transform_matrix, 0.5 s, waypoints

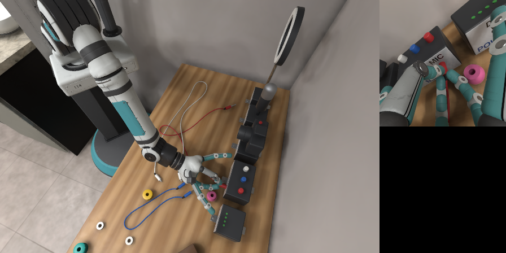R 758 239 52, 73 56 -39, -32 -23 -92, 8, tips 0 -8 144, 100 -32 139, 10 10 147, -10 9 147, -100 -32 139. Camera 868 66 719, -46 27 -85, 51 86 -1
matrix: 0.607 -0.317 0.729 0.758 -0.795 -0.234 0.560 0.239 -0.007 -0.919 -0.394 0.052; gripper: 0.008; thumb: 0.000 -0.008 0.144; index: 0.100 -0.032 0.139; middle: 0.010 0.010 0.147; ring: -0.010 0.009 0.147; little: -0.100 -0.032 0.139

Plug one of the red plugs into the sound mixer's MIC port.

matrix: 0.610 -0.301 0.733 0.760 -0.792 -0.228 0.566 0.242 -0.004 -0.926 -0.377 0.055; gripper: 0.020; thumb: 0.000 -0.020 0.147; index: 0.112 -0.036 0.131; middle: 0.012 0.016 0.147; ring: -0.012 0.017 0.147; little: -0.112 -0.036 0.130
